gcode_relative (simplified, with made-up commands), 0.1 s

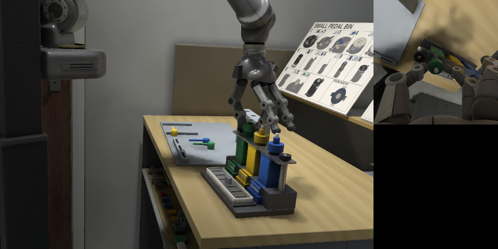R 376 -469 994, 0 -6 -100, -2 -100 6, 33, tips 0 -29 176, 30 110 168, 0 27 178, -30 109 168. Base. Camera -450 -1146 1234, 64 73 -24, 76 -65 6

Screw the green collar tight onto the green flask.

G91 G1 X0.0 Y0.0 Z0.0 A0.0 B0.0 C-9.6 S16.8
M100 (thumb) 0.0 2.0 -0.1
M100 (index) 0.0 -4.7 2.6
M100 (middle) 0.0 -2.2 -1.1
M100 (ring) 0.0 -5.6 2.7
